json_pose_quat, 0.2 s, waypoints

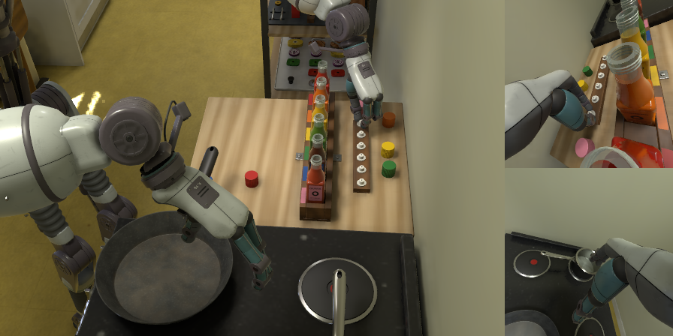R 804 -245 324, 0 0 -100, 100 0 0, 119, tips 21 -14 152, 30 130 154, 6 130 155. L 713 458 36, 1 0 -100, -88 47 0, 1, tips 22 -43 153, 24 -73 155, 9 -55 93. Base. Camera 1191 -673 1084, -42 56 -71, 83 55 -5
{"right": {"position": [0.804, -0.245, 0.324], "rotation": [0.000, 0.707, 0.707, 0.000], "gripper": 0.119, "thumb": [0.021, -0.014, 0.152], "index": [0.030, 0.130, 0.154], "middle": [0.006, 0.130, 0.155]}, "left": {"position": [0.713, 0.458, 0.036], "rotation": [0.003, -0.513, 0.858, -0.001], "gripper": 0.001, "thumb": [0.022, -0.043, 0.153], "index": [0.024, -0.073, 0.155], "middle": [0.009, -0.055, 0.093]}, "base": [0.000, 0.000, 0.000]}

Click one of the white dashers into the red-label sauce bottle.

{"right": {"position": [0.805, -0.245, 0.324]}, "left": {"position": [0.711, 0.459, 0.033], "rotation": [0.001, -0.513, 0.859, 0.002], "gripper": 0.000, "thumb": [0.022, -0.046, 0.153], "index": [0.025, -0.069, 0.155], "middle": [0.009, -0.054, 0.093]}}
